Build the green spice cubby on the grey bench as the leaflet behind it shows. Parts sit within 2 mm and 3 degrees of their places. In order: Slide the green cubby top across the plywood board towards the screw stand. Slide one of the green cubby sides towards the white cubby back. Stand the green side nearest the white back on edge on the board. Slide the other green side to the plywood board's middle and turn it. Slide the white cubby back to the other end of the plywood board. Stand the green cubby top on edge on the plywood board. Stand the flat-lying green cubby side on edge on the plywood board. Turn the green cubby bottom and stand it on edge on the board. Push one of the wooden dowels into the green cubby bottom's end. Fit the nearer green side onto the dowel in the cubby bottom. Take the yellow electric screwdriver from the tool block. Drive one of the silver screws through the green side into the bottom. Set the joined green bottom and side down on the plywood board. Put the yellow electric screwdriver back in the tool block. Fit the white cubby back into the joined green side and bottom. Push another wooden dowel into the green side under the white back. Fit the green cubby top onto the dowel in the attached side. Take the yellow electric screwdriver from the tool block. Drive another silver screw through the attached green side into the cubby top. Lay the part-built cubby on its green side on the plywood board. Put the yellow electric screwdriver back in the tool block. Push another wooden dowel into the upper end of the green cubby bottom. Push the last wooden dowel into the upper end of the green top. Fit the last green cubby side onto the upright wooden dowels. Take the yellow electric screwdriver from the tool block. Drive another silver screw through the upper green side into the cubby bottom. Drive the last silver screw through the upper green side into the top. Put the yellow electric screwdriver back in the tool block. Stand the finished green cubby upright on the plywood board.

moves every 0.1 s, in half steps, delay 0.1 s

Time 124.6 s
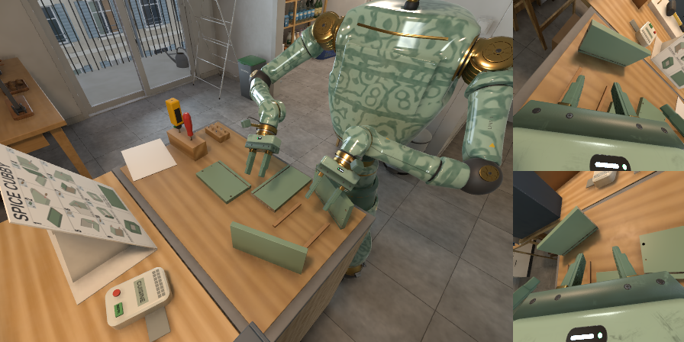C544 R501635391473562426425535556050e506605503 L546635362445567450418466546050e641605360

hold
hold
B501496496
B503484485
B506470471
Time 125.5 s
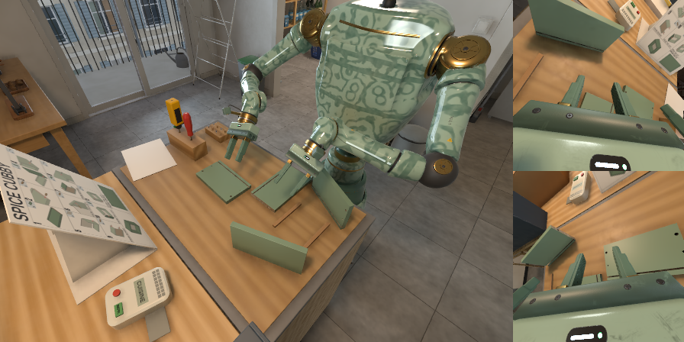C544 R478636415465562430432535565050e496606525 L519635380440567457424467555050e614605367

B507459461
B505472473
B503487487
hold
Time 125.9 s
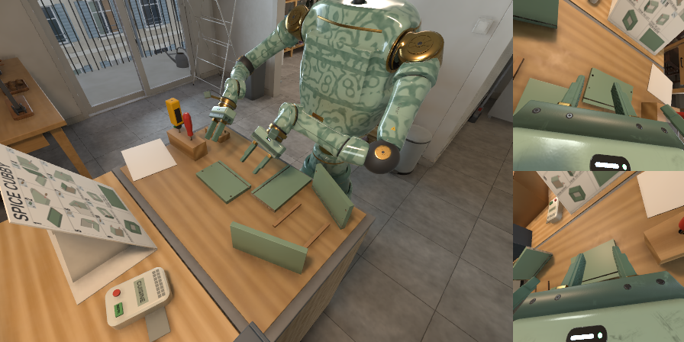C544 R457636442457562434440535572050e488605549 L494635403436568464430467564050e587605378

hold
hold
hold
hold
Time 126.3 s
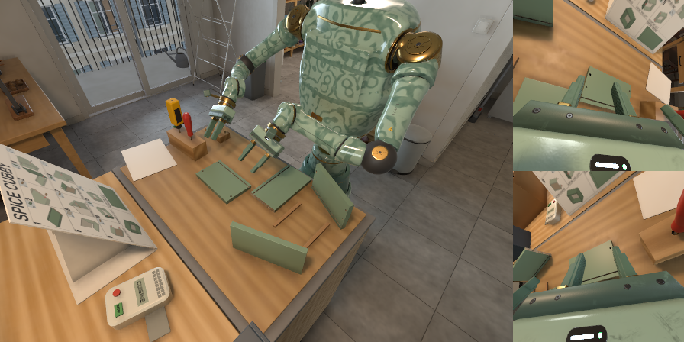C544 R457635442457562435440535572050e488605549 L494635403435567465431467564050e586605378

hold
hold
hold
hold
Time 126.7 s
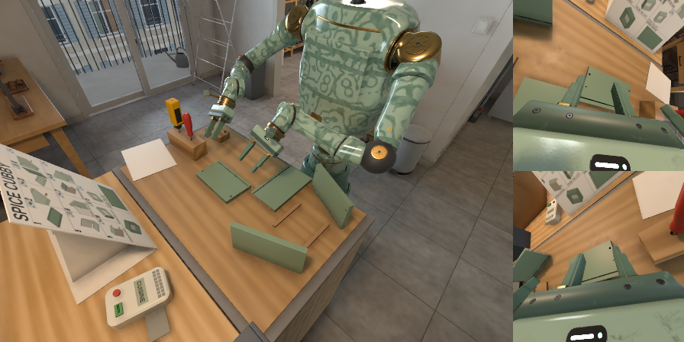C544 R457635442457562435440535572050e488605549 L494635403435567465431467564050e586605378

R497510493 L494510496
R490522483 L482522490
R479542468 L467542480
R470560459 L454558475500502500500
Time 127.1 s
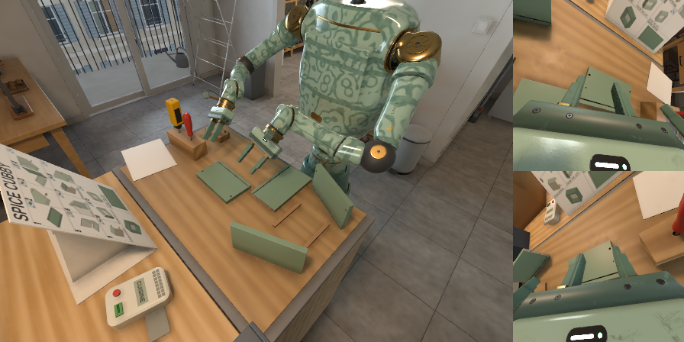C544 R456638441457562435440535572050e488606548 L492637402435567465431467564050e585605379

R467570451 L447568469
R466570449 L447570469
R471566456 L453566473500502500500
R477558464 L462558480
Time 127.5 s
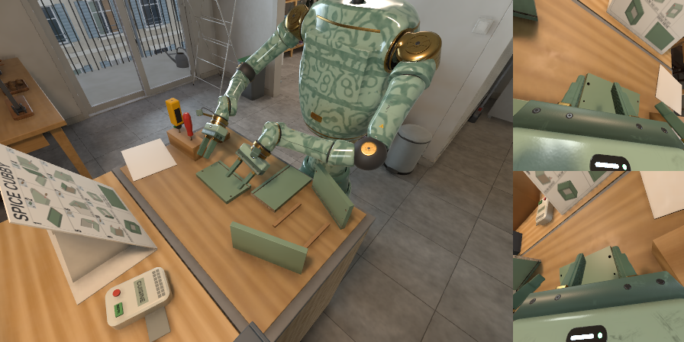C544 R449652431457562435440535572050e489610536 L481651396435567465431467564050e580605382

R486550473 L475548487
R494538483 L484540494
R501524488 L487524501
R506512489 L488512508
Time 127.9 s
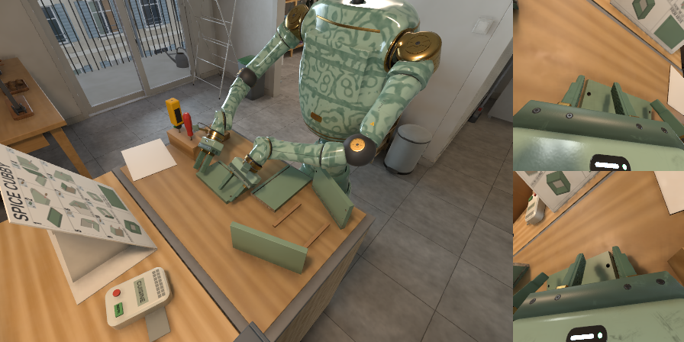C544 R445663425457562435440535572050e491612527 L474662393435568466431467565050e576606387

R508504490 L491504509
R509498491 L493500510
R512488492500500500500 L494488511
R515474495 L498474514
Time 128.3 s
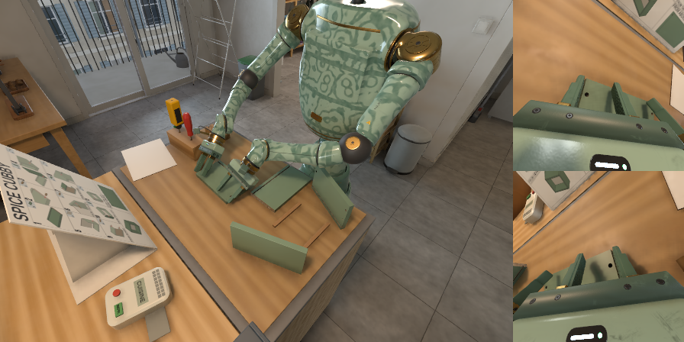C544 R446664423456562435441534573051e492613525 L473664394435568465431468565051e573606390

R520452500 L503452521
R527436507 L510436526
R535432515e494496536 L517432534
R540434521e498496538 L525432541
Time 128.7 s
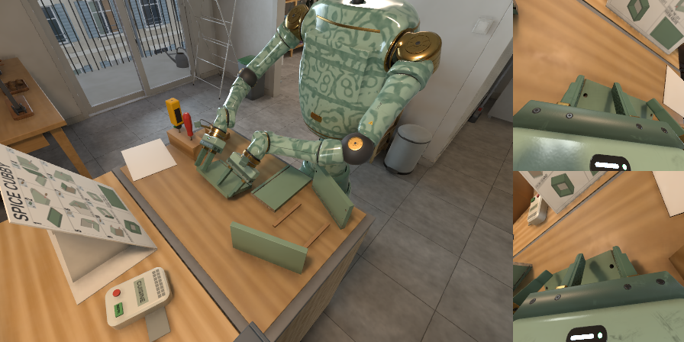C544 R448656425455563436441532574052e491612529 L474655396436568464430469565052e575605387

R547436527 L532436547
R551438530 L536438550
R550444528 L534442546
R543444518 L527442536502500504500
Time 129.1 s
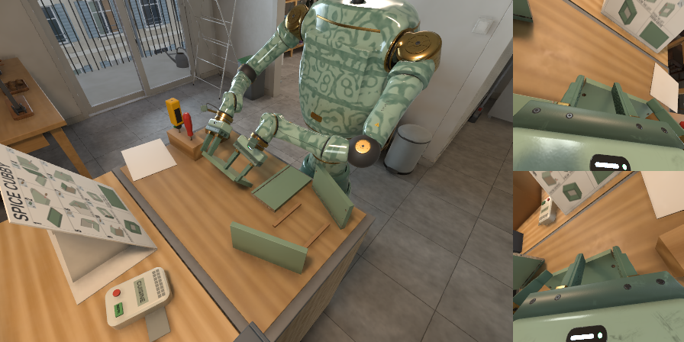C544 R455644432455563437441532574052e490611538 L482643403436568464431469565052e578605384

R526452495494494496500 L510452513501498506500e500492491
R508466470493490494500 L493464490500498511500
R494482448493488494500 L481480467499498512500
R489496441494488496500 L475494459497496512500
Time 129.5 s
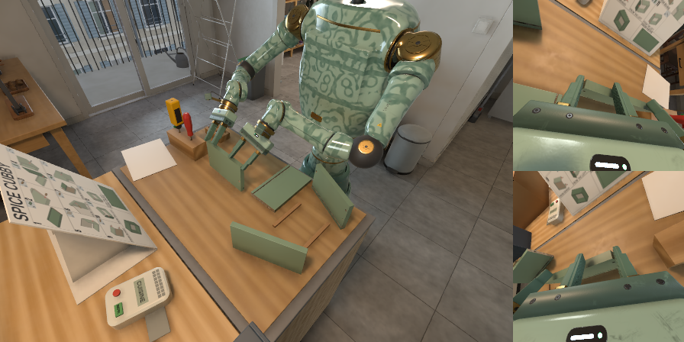C544 R458634433456562435439533572052e488609540 L485633404435565461430468564052e579604383

R494508452496490495500 L478508470499498512500
R499518470 L485518487501500508500
R508520483 L492520501
R511518491 L495516509
